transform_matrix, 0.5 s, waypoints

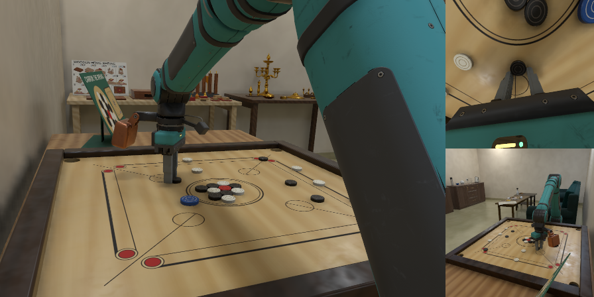R 920 52 14, 0 0 -100, -89 47 0, 30. Base. Camera 107 215 289, 91 -34 -23, -33 -94 5
matrix: -0.465 -0.885 0.000 0.920 -0.885 0.465 -0.003 0.052 0.002 -0.002 -1.000 0.014; gripper: 0.030
base: 0.000 0.000 0.000

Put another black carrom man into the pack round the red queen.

matrix: -0.576 -0.817 -0.001 0.905 -0.817 0.576 -0.003 0.003 0.003 -0.001 -1.000 0.034; gripper: 0.027
